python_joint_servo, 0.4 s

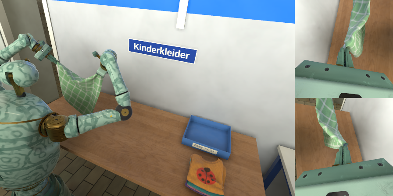R joints 105 47 -33 103 146 -126 9, 491 -203 1240, 42 57 -70, 87 -3 50, 2. L joints 136 58 -79 104 146 -92 -18, 490 192 1241, 42 -57 -71, -85 2 -52, 2. Torso joints 234. Base. Camera -298 -842 1665, 80 33 -51, 41 -91 6
right.servo_j([1.826, 0.812, -0.578, 1.802, 2.541, -2.198, 0.160])
right.gripper.move(0.002)
left.servo_j([2.378, 1.019, -1.375, 1.809, 2.557, -1.613, -0.314])
left.gripper.move(0.002)
torso.move(0.234)
base.move(0.000, 0.000, 0.000)

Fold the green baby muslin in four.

right.servo_j([1.858, 0.849, -0.606, 1.880, 2.595, -2.180, 0.230])
left.servo_j([2.443, 1.072, -1.412, 1.873, 2.621, -1.644, -0.269])
left.gripper.move(0.000)
